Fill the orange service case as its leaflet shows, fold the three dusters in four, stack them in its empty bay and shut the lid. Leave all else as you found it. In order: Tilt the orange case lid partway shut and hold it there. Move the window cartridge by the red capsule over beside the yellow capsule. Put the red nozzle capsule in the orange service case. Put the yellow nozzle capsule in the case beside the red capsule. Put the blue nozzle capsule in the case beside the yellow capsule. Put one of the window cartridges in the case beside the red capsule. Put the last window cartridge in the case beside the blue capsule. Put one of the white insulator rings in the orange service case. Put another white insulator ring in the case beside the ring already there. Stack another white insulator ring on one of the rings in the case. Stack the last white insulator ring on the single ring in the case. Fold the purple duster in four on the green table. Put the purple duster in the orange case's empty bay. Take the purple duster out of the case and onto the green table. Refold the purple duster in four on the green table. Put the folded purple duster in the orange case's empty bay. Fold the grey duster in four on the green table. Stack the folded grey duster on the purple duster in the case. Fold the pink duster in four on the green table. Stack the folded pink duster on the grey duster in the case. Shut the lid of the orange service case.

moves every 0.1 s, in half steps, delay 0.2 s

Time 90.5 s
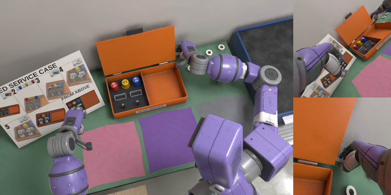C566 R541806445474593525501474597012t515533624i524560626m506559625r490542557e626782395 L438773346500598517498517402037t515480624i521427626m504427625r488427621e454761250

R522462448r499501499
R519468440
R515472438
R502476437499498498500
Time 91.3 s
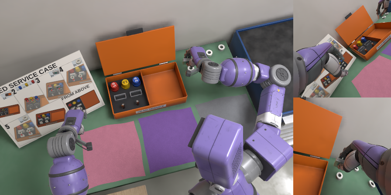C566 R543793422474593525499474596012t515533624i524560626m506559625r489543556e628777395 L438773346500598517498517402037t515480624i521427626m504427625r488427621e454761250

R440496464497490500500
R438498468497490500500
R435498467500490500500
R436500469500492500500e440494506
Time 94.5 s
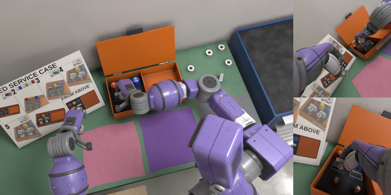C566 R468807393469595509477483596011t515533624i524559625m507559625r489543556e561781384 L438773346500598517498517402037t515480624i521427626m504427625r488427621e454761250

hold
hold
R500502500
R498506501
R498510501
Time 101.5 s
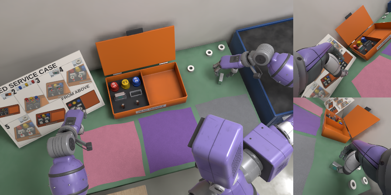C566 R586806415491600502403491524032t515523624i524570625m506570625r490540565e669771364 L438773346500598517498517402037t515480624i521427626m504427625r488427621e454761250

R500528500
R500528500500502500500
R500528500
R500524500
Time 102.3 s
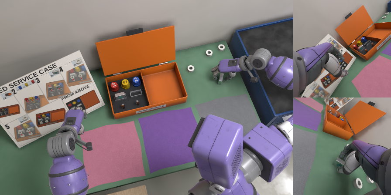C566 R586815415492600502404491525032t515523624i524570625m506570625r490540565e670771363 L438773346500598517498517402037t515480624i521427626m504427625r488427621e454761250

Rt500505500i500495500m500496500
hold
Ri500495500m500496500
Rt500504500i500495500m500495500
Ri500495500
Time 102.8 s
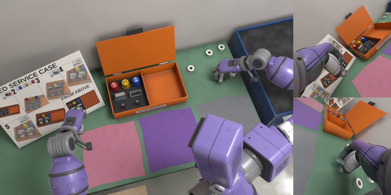C566 R586815415492600502404491525023t515528624i524566625m506566625r490540565e670771363 L438773346500598517498517402037t515480624i521427626m504427625r488427621e454761250

Rt500503500i500494500m500495500
Rt500503500i500494500m500495500
Rt500503500i500494500m500495500
Rt500499500i500499499m500495500
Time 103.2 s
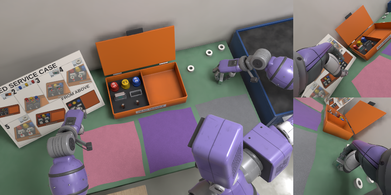C566 R586815415492600502404491525015t515531624i524560626m506561625r490540565e670771363 L438773346500598517498517402037t515480624i521427626m504427625r488427621e454761250

Rt501504499i499497499m500499499
Rt501510497i499496498m500498498r500500498
Rt502516495i498493498m500496497r500500497
hold
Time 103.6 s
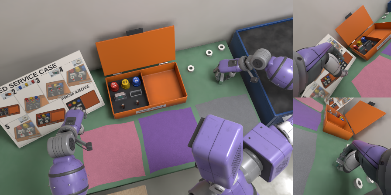C566 R586815415492600502404491525013t515531624i524558626m506559625r490541565e670771363 L438773346500598517498517402037t515480624i521427626m504427625r488427621e454761250

Rm500494497r500500497
Ri499492497r500500497
hold
Rr500501497
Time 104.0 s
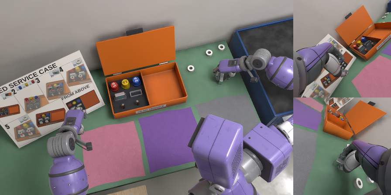C566 R586815415492600502404491525011t515532624i524558625m506559625r490541561e670771363 L438773346500598517498517402037t515480624i521427626m504427625r488427621e454761250

R500494500
R500480500
R497462500r500501498
R492442499
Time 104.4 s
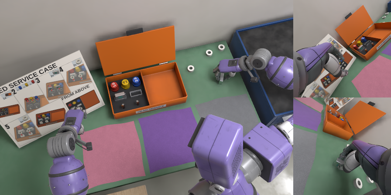C566 R586812415492600502404491525011t515532624i524558625m506559625r490542558e670771363 L438773346500598517498517402037t515480624i521427626m504427625r488427621e454761250

R486432498
R480430497500502500500r500501499
R468438493500506500500
R451456490500512500500
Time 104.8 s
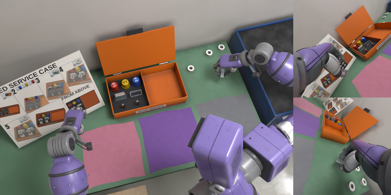C566 R583800415492600502404491526011t515532624i524558625m506559625r490543557e668771366 L438773346500598517498517402037t515480624i521427626m504427625r488427621e454761250

R436472489500518500500
R431484490500520500500
R429490489500520500500
R428494488500520500500
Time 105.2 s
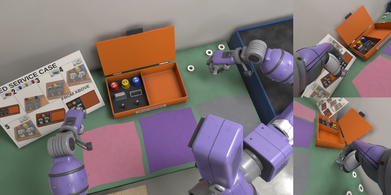C566 R571793413492600503407492537011t515532624i524558625m506559625r490543556e661773375 L438773346500598517498517402037t515480624i521427626m504427625r488427621e454761250

R428496488500522500500
R428498488501522502500e442504543
R426498486501522502500
R426498486500522500500
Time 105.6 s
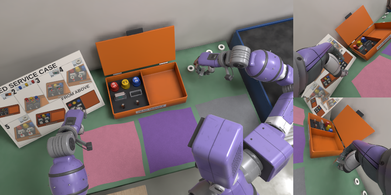C566 R556792411493600504414492550011t515532624i524558625m506559625r490543556e648776385 L438773346500598517498517402037t515480624i521427626m504427625r488427621e454761250

R428500488500522500500
R429500489500522500500
R428500488500522500500
R428500488500520500500
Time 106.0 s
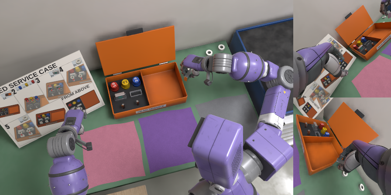C566 R541792408494600505423492564011t515532624i524558625m506559625r490543556e632776393 L438773346500598517498517402037t515480624i521427626m504427625r488427621e454761250

R428500488501522502500
R428500485501522502500e413486512
R428500485502522499500
R428500485502524499500
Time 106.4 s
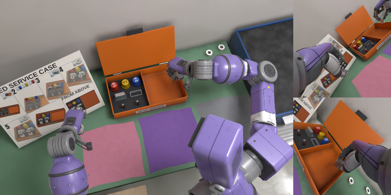C566 R525792405494600506435491575011t515532624i524558625m506559625r490543556e613775398 L438773346500598517498517402037t515480624i521427626m504427625r488427621e454761250

R428500485500524500500
R430500484501524502500
R431500482501524502500
R428502482500526500500
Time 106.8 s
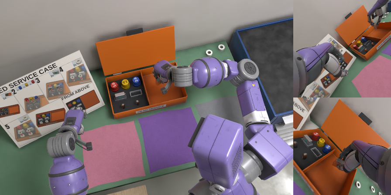C566 R510792402496600507449492586011t515532624i524558625m506559625r490543556e593773397 L438773346500598517498517402037t515480624i521427626m504427625r488427621e454761250

R428504482500526500500
R428506482502526499500e413480466
R434514483503524500500e427470466
R442526484501520502500e445484470
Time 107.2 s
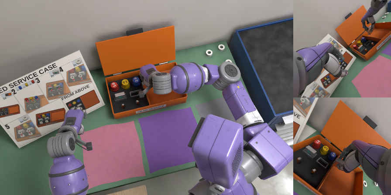C566 R495793399498600508466492594011t515532624i524558625m506559625r490543556e574770392 L438773346500598517498517402037t515480624i521427626m504427625r488427621e454761250

R459544490501514502500e461508479
R479560495
R493552497
R500528500
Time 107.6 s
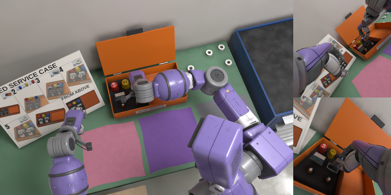C566 R486801397498600509476491597011t515532624i524558625m506559625r490543556e565770387 L438773346500598518498518402037t515480624i521427626m504427625r488427621e454761250

hold
R500500500
hold
R500502503498502501500
R502504506497504502500
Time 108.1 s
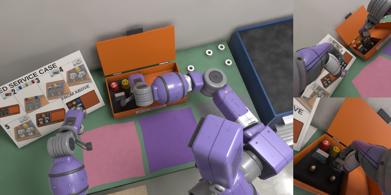C566 R486805397498600509476491597011t515532624i524558625m506559625r490543556e565773387 L438773346500598517498517402037t515480624i521427626m504427625r488427621e454761250

R502506506497504502500
R501506504
R498506501
R500508500
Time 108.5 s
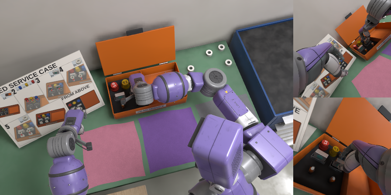C566 R486806398497600507478492597011t515532624i524558625m506559625r490543556e565774388 L438773346500598517498517402037t515480624i521427626m504427625r488427621e454761250

R500510500
R500510500
R500510500
R500510500
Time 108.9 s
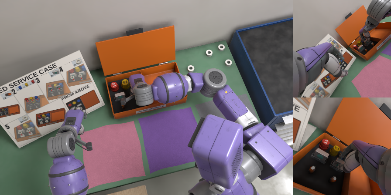C566 R486808398497600507479492597011t515532624i524558625m506559624r490543556e565775388 L438773346500598517498517402037t515480624i521427626m504427625r488427621e454761250

hold
hold
hold
R500502500t501507498i499497499m500497499
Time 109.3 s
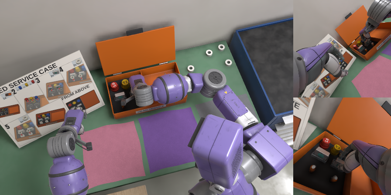C566 R486809397497600507479492597012t515532624i524558625m507559624r490543556e566775388 L438773346500598517498517402037t515480624i521427626m504427625r488427621e454761250

R500502497t499500500i500499500m500499500
Rt500499500i500501500m500501500
Rt500498500i500502500m500502500
Rt500498500i500502500m500503500
R500500500i500502500
R500498500
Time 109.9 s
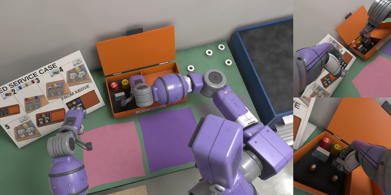C566 R486810397497600507479492597017t515529624i524560626m507562625r490543556e566776388 L438773346500598517498517402037t515480624i521427626m504427625r488427621e454761250

R500490500t500501500i500504500m500502500r500499503
R500480500t500501500r500498506
R502472499t501500500m500502500r500497507
R502470499r500498506
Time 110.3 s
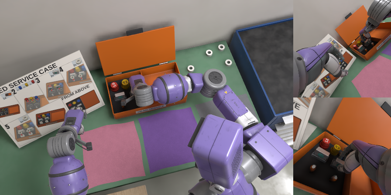C566 R486807397497600507478492597019t515530624i524564626m507564625r490541560e565775388 L438773346500598517498517402037t515480624i521427626m504427625r488427621e454761250

R502480499r500499504
hold
hold
Rr500500501
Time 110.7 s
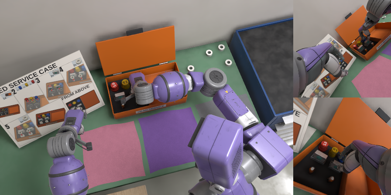C566 R486804397497600507478492597020t515529624i524565626m507565625r490540565e565773387 L438773346500598517498517402037t515480624i521427626m504427625r488427621e454761250

R503494500t500497501i499503500m500503501
R515472504t500491501i499509500m500509501e515480507
R530448511t500486500i500514500m500514500
R548448520500490500500
R557464526499480498500
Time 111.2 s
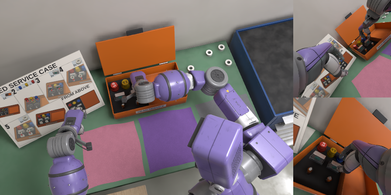C566 R489798398497600507478492597036t515521625i523573626m507573626r490540566e568769389 L438773346500598517498517402037t515480624i521427626m504427625r488427621e454761250

R564480531498474497500
R561490531496470498500
R561496531496470498500e586508525
R558498530498470497500e584508519
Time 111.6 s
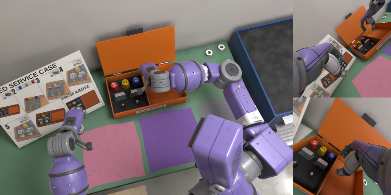C566 R503793404496600505459494591049t515515624i524579626m507579625r490540566e584769395 L438773346500598517498518402037t515480624i521427626m504427625r488427621e454761250

R558500530498470497500e580506512
R558500530499470498500
R558500530499470498500
R558502530498470497500
